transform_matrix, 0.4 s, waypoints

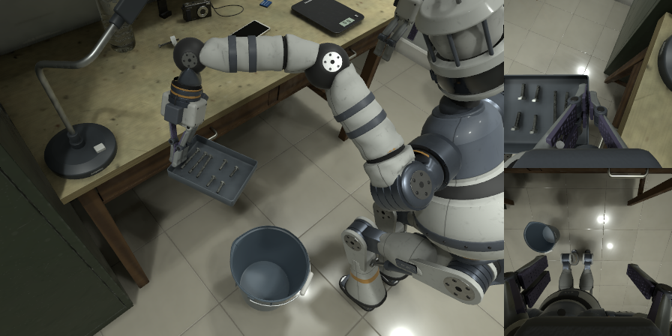R 336 -90 903, 0 0 -100, 0 -100 0, 120. L 460 526 805, -17 39 -91, 92 39 0, 2. Camera -13 736 1443, 43 -41 -81, -65 -76 4
right matrix: 1.000 0.001 0.004 0.336 0.001 -1.000 0.003 -0.090 0.004 -0.003 -1.000 0.903; gripper: 0.120
left matrix: -0.355 0.920 -0.166 0.460 0.833 0.392 0.389 0.526 0.423 0.000 -0.906 0.805; gripper: 0.002

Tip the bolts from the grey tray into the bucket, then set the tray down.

right matrix: 1.000 0.000 0.002 0.336 0.000 -1.000 0.002 -0.090 0.002 -0.002 -1.000 0.903
left matrix: -0.370 0.927 -0.067 0.444 0.829 0.362 0.427 0.494 0.420 0.103 -0.902 0.725; gripper: 0.000
